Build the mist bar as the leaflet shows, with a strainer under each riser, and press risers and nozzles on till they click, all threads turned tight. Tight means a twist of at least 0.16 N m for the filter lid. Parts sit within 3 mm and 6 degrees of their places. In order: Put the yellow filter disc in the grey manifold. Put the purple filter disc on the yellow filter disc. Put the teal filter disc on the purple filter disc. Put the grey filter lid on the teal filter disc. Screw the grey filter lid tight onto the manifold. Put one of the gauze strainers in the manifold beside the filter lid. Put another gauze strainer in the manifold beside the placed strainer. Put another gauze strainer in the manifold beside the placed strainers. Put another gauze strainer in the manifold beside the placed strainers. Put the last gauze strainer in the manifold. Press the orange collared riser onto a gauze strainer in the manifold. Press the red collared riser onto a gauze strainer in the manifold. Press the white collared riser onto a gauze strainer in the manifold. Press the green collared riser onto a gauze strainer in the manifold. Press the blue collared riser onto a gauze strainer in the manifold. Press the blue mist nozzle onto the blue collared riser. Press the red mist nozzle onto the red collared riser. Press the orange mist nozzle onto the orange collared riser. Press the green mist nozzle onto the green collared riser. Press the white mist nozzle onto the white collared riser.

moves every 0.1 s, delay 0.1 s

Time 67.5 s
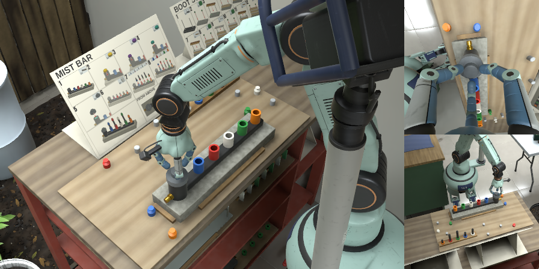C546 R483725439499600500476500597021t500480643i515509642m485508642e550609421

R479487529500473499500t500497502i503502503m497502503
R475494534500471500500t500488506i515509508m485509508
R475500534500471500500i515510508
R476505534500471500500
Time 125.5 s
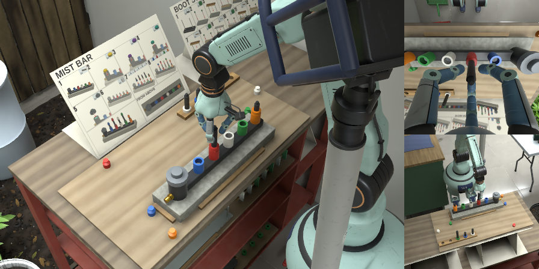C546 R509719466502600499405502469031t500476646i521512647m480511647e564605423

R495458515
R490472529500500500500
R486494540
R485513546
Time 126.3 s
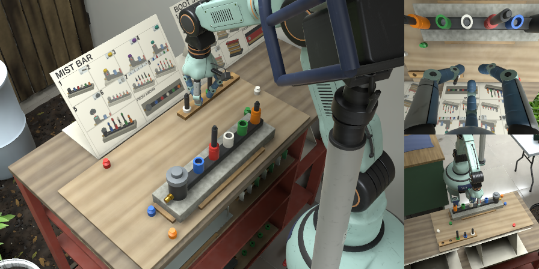C546 R498716497502600499405501469031t500476646i521512647m480511647e551615441

R484527547501500501500
R485527547
R485527546
R485528544501500501500
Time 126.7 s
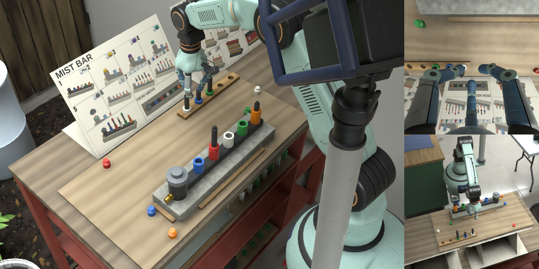C546 R492727517501600499405501469031t500476646i521512647m480511647e542630456

R488528535
R492526524
R496516512
hold
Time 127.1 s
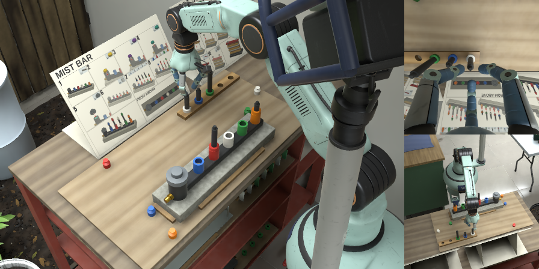C546 R488737528501600499405500469031t500476646i521512647m480511647e537642465

hold
R500500500501500501500
hold
hold
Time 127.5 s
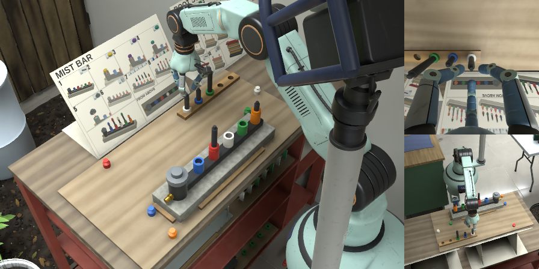C546 R488737528500600500405500469031t500476646i521512647m480511647e538641464

R500514501
R500528501
R500534501
R499531501t500501500m501500500
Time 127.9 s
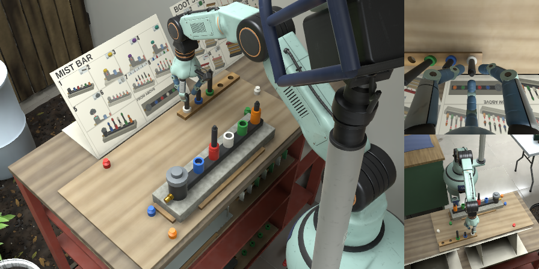C546 R488746528500600500405500469031t500476646i521512647m480511647e536645467

R500525500t500504499i494497498m506497498
R500516499t500503500i498499500m502499500
R500508500t500505498i493496497m507496497
R500503500t500499501i501501501m499500501
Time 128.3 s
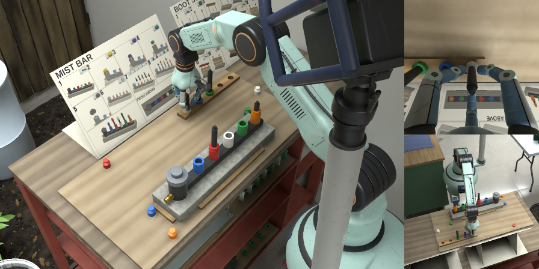C546 R488754528500600500405500469023t500480646i517510646m484510646e535649468

Rt500499501i501501501m498501501
Rt500503502i499499502m501499502
Ri497498501m503498501
Rt500505500i496497500m504497500
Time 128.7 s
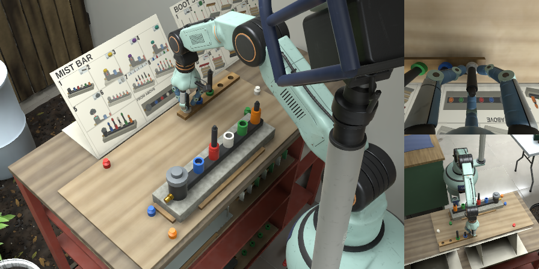C546 R488754528500600500405500469020t500482647i516509647m485509647e535649468

Rt500506500i495497500m505497500
Rt500504498i496498498m504498498
Rt500508496i490494495m510495495
Rt500512493i485491490m515491490
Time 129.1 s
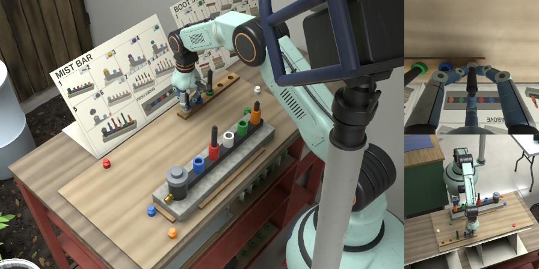C546 R488754528500600500405500469013t500486647i513508647m488507647e535649468

Rt500513493i484490490m516491490
Ri483490490
hold
hold
R500486499
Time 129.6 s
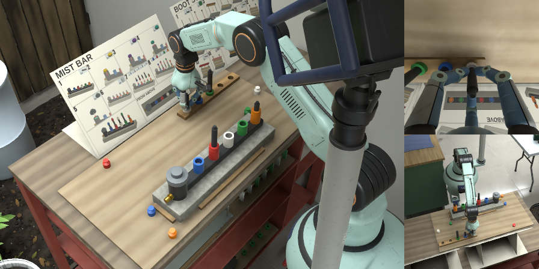C546 R488754528500600500405500469011t500487646i512507646m489506646e535649468

R503472496i484490490
R511468483
R520471469
R525474461t500513493i483489489m517491490
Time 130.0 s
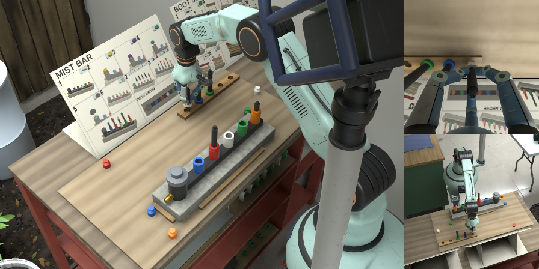C546 R491744524499600500405500469011t500487646i513507646m489506646e540637462

R527477458
R526479458
R526480458
R527480458
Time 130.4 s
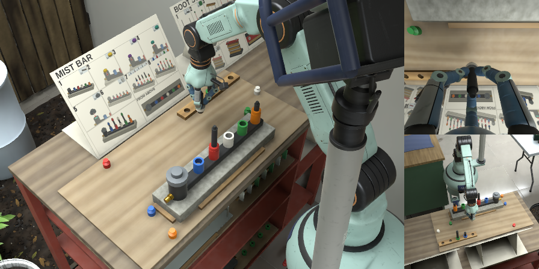C546 R502734506499600501405499469011t500487646i513507646m489506646e549620448

R528479458
R528480458
R527482458
R522491464
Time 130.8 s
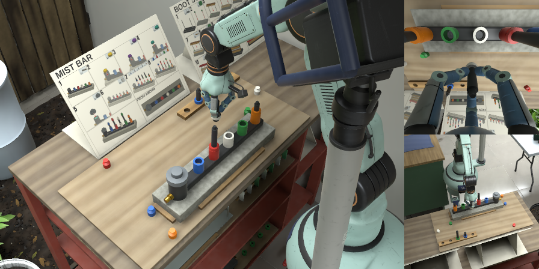C546 R514725488499600501405499469011t500487646i513507646m489506646e561608432

R517499474
R509502486
Ri482489488
hold
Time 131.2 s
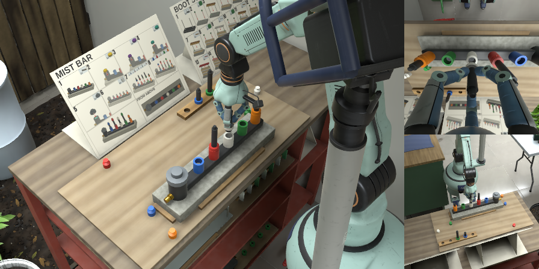C546 R520724478499600500405500469011t500487646i513507646m489506646e565606427

hold
R500505501498500499500
R500510501497500499500
R500511501
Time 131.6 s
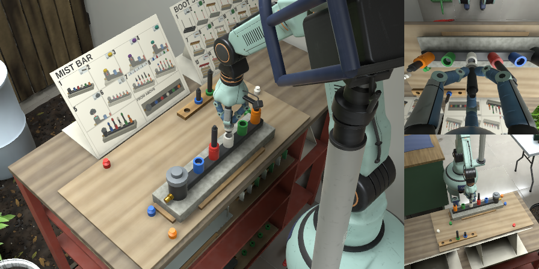C546 R520726478500600499405500469011t500487646i513507646m489506646e563607430

R500508500
R501508499
R500508499
R500505500
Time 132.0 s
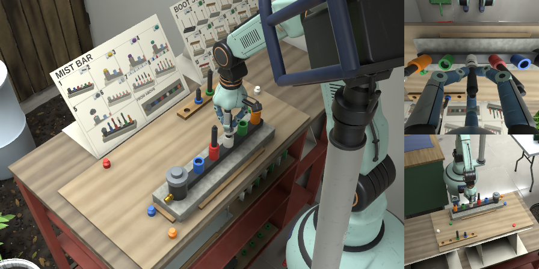C546 R520730478501600497405500469011t500487646i513507646m489506646e561608431

hold
hold
R500500500
Rt500514492i481488487m518491488
R500504500t500515492i480487486m519490488
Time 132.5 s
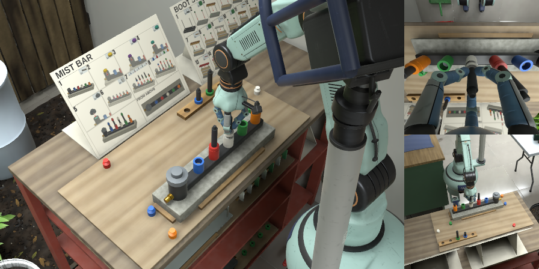C546 R520730478501600498405500469011t500487646i513507646m489506646e561608432

R500508500
R500509500
R500509500
R500512500
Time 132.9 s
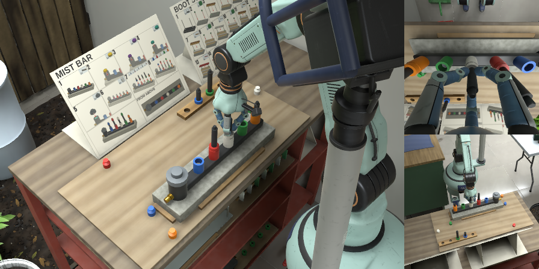C546 R520732478500600498405500469011t500487646i513507646m489506645e560609433

R500514500t500516492i480489488m519489488
R500513500
hold
hold
R500504500
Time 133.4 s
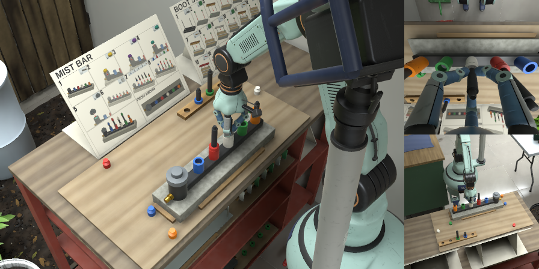C546 R520733478500600498405500469010t500487645i513507645m490505644e560609433

R500497500
R500497500
Rt500514493i482490490m516491490
Rt500515492i480489488m518490488
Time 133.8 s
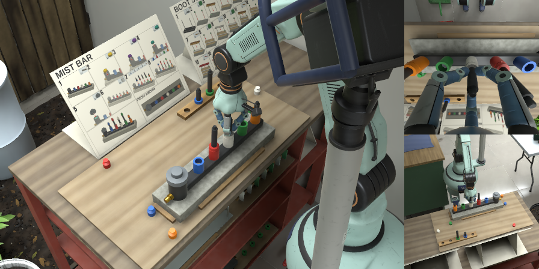C546 R520732478501600498405500469011t500487646i513507646m489506645e560609433

Rt500516491i479488486m519489487
Rt500512494i484491491m515492491
Rt500504498i494497497m505497497
Rt500499500i501501500m499501500
Rt500497500i503502500m497502500
Rt500495500i504502500m496502500
Rt500492500i506504500m492505500
Rt500494500i504502500m494504501
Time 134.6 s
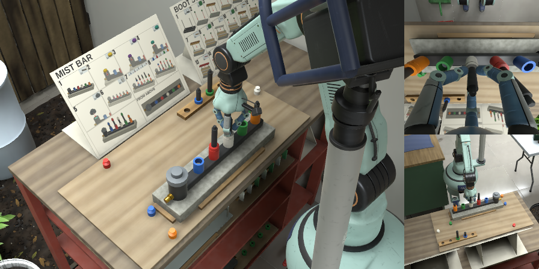C546 R520732478500600498405500469020t500482647i517509646m486508646e561609432

hold
R500498500
R500486500m499501500
R500472500t500499500i501501500m498501500
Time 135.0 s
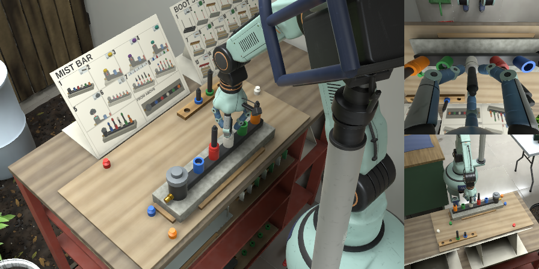C546 R520731478501600497405500469029t500477647i520511646m481511646e562608431

R500458501
R499453505
R496462522
R493476540
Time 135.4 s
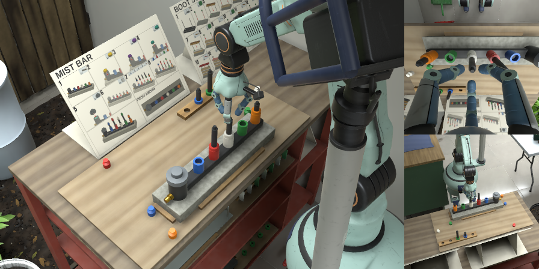C546 R520713480500600498405500469032t500476647i521512646m479512646e567605426

R490492551
R490502554
R491507553501500500500
R491509553
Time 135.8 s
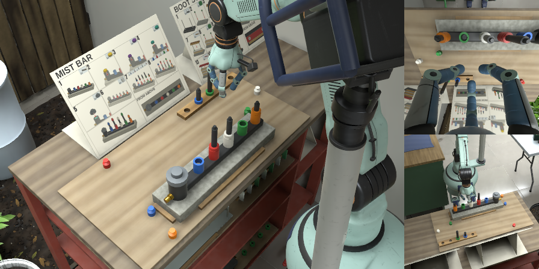C546 R516710502501600497405500469032t500476647i521512646m479512646e559612440

R491512552502500500500
R490515553
R490518552
R491520551
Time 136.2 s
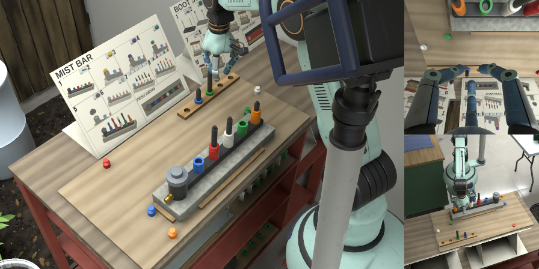C546 R512715524501600498405500469032t500476647i521512646m479512646e552625457

R492522550502500501500
R492524547
R493525538
R495524527
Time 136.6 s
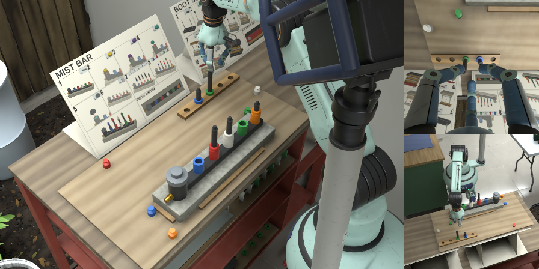C546 R509724545500600499405500469032t500476647i521512646m479512646e548642472

R497515514
R499506504
hold
hold
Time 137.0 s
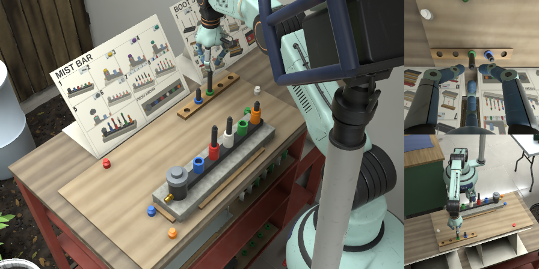C546 R508730550500600499405500469032t500476647i521512646m479512646e547647475

R499516500
R499531501
R499538501
R500535500t500501500
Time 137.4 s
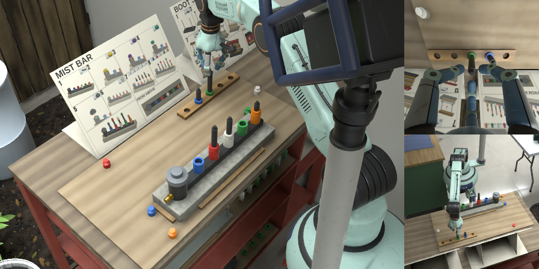C546 R507738550500600499405500469032t500476647i521512646m479512646e546651477

R500527499t500504499i495497498m505497498
R500517500t500503500i498499500m503499500
R500508500t500505498i494496497m507496497
Rt500500501i500500501m500500501
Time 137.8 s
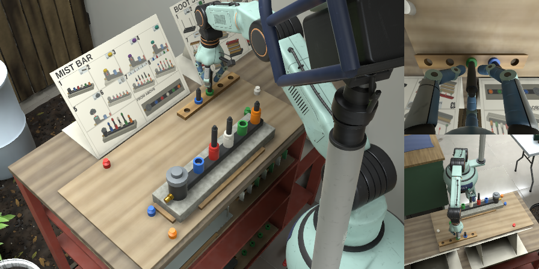C546 R507748550500600499405500469026t500479646i518510646m482511646e545654478

Rt500504498i495497498m505497498
Rt500502501i500500502m501499502
Rt500503500i494497501m502499501
Ri499499502m501499502
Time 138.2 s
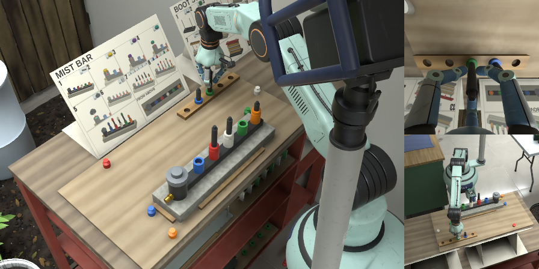C546 R507748550500600500405500469019t500483646i515509646m485508646e545654478

Rt500503501i497498501m503498501
Rt500504501i497498500m504498500
Rt500499500i499499499m502499499
Rt500504497i492495495m508496495
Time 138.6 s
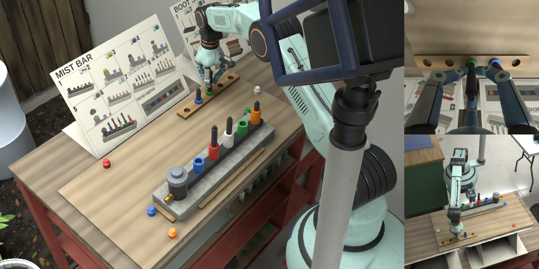C546 R507748550500600500405500469014t500485647i513508647m487508647e545654478

Rt500510494i485491491m514492491
Rt500515492i481490488m518489488
Ri482490489m517490490
hold
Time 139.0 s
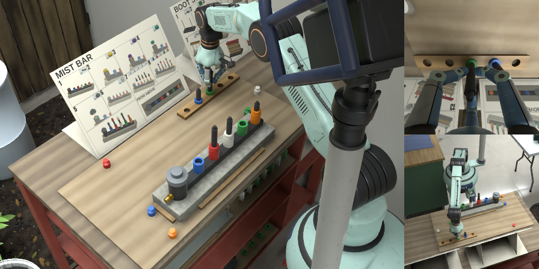C546 R507748550500600500405500469011t500485646i511507646m489506646e545654478

hold
R500488500
R502475497
R507470484
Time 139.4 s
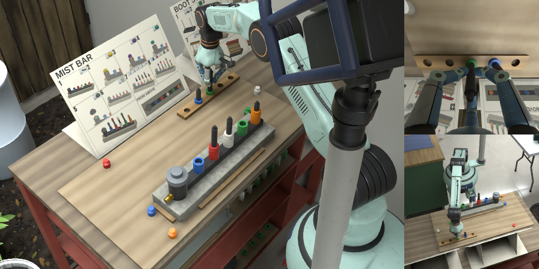C546 R507745550500600500405500469011t500485646i511507646m489506646e546651477

R512473469
R515475461
R516479458
R517482457
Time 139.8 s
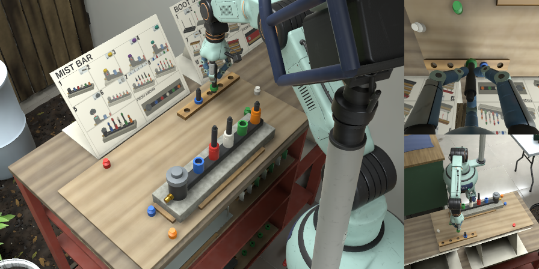C546 R513734537500600500405500469011t500485646i511507646m489506646e550632465

R517483458
R517483458
R516482457i484489490m516490490
R516482457
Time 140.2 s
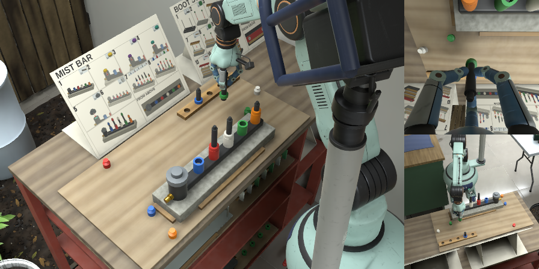C546 R520726519500600501405500469011t500485646i511506646m489506646e557618450

R517483457
R517484457
R516485458
R514492465
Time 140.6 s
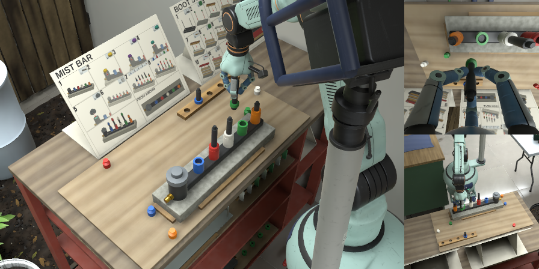C546 R527719500500600501405500469011t500485646i511506646m489506646e565608434

R510500473
R505503486m515489490
hold
hold
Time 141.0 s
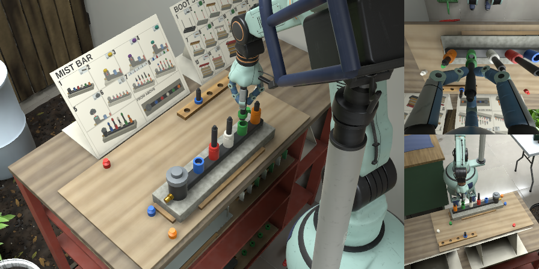C546 R531718490500600500405500469011t500485646i511506646m489506646e568606429

R500500500
R500501500
R500505499500500499500
R500509499500500498500
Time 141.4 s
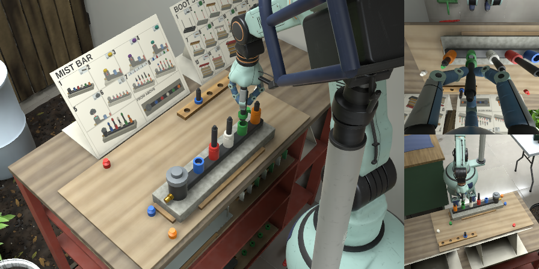C546 R531719490500600500405500469011t500485646i511506646m489506646e567606430

R500510500
R500508500
R500508500
R500508500
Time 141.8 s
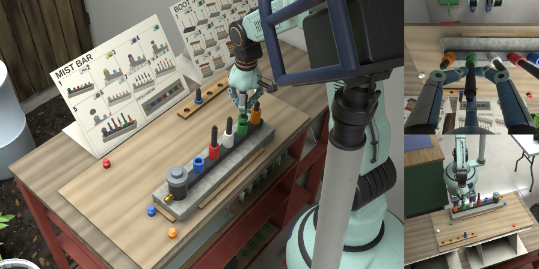C546 R531723490502600500405502469011t500485646i511506646m489506646e566607432

R500505500
hold
hold
R500504500t500516492i484488489
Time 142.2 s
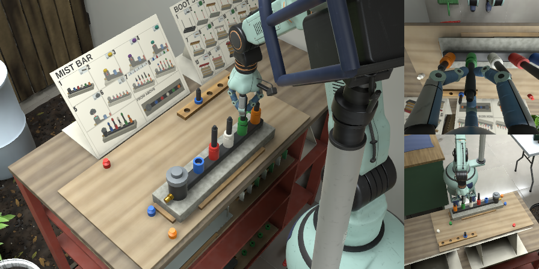C546 R531724490502600500405502469011t500485646i511506646m489506646e565607433

R500508500t500517491i483487488m517488489
R500509500
R500509500
R500512500
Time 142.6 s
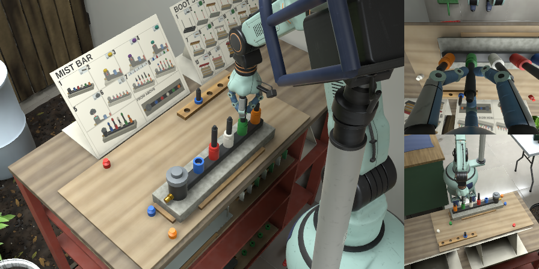C546 R531726490502600500405502469011t500485645i511506645m489506645e565608434

R500515500t500515492i480489487m519489487
hold
hold
hold
